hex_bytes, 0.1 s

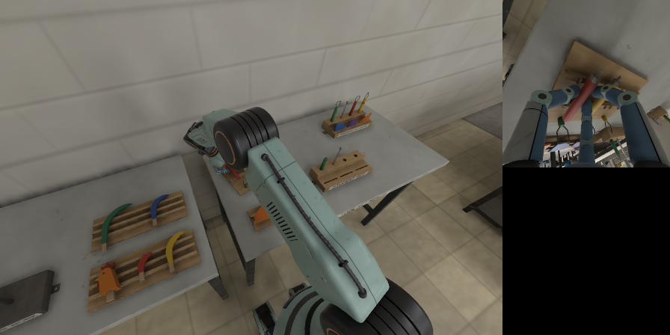R -93 679 574, 37 90 21, 72 -42 55, 18, tips 0 -19 146, 14 9 146, -13 9 145. Base. Camera 720, 0 76 64, 100 0 0

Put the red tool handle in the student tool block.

7D18987B481282C813F9C800800800800800800800800800800800800
